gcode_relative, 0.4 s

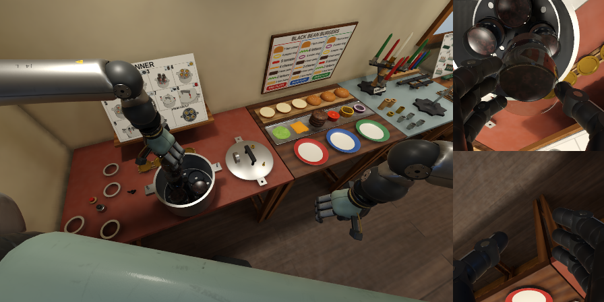R 354 -295 1010, 1 0 -100, 6 100 0, 45, tips 0 -30 145, 23 32 147, 0 32 147, -23 33 147. L 442 272 1077, 6 -2 -100, 25 97 0, 59, tips 0 37 144, 23 -34 147, 0 -40 147, -23 -30 146. Base. Camera 126 13 1589, 59 10 -80, 16 -99 0

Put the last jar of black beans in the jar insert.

T1 G91 G1 X0.7 Y-0.9 Z-0.5 A0.0 B0.0 C0.0 S45.3
T2 G91 G1 X54.4 Y-39.8 Z-12.1 A0.0 B0.0 C0.0 S44.5
